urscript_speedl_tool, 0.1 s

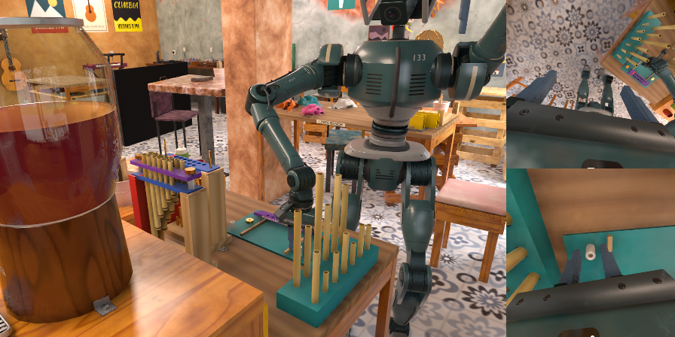R 116 578 938, -1 100 0, -85 -1 53, 32. L 494 3 823, 0 100 0, -96 0 29, 110. Base. Camera 615, -1 34 94, 100 2 0

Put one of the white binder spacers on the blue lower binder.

speedl(in_tool([-0.002, -0.004, 0.003, 0.00, 0.00, 0.00]), a=5) # right
rq_move(180) # right
speedl(in_tool([0.000, 0.000, 0.000, 0.00, 0.00, 0.00]), a=5) # left
rq_move(0) # left
set_base([0.000, 0.000, 0.00])
